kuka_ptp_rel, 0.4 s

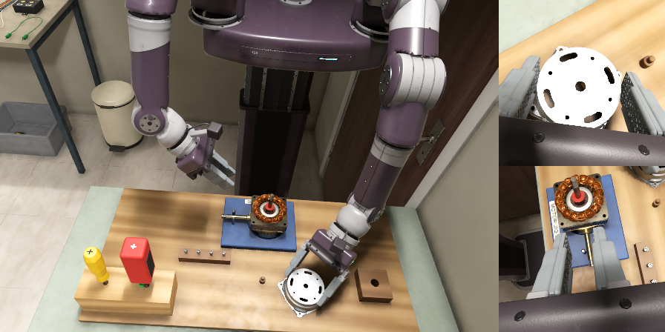R joints 19 22 82 63 59 48 18, 354 -140 199, 2 67 -74, 100 -3 0, 25. L joints -5 81 29 64 137 41 5, 530 51 55, 51 -49 -71, -69 -73 0, 82. Torso joints 968. Base. Camera 867 -122 800, -68 4 -73, -2 100 7

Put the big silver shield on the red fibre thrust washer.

R: PTP_REL {A1 0.02, A2 -0.11, A3 0.06, A4 0.08, A5 0.02, A6 -0.01, A7 -0.05}
L: PTP_REL {A1 -1.12, A2 -14.89, A3 6.24, A4 13.50, A5 -2.57, A6 3.57, A7 -4.46}
L: GRIP(72.3)
